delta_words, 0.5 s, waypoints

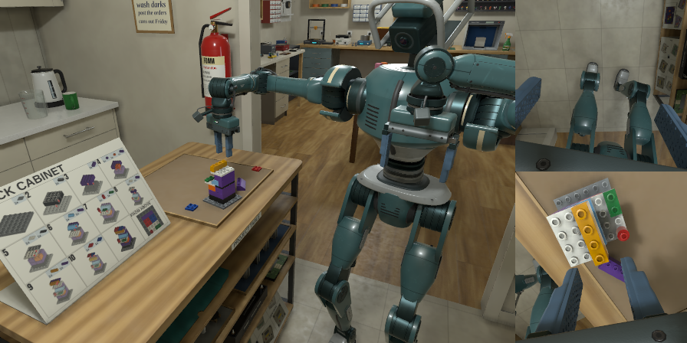R -117 437 1080, -1 100 0, -71 -1 70, 39. L 319 311 664, 0 100 0, -77 0 64, 110. Base. Camera 613, -1 43 90, 100 1 0

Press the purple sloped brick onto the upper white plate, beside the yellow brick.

R right 42 down 27 away 56 cw 21 open 37 L right 0 B501500500
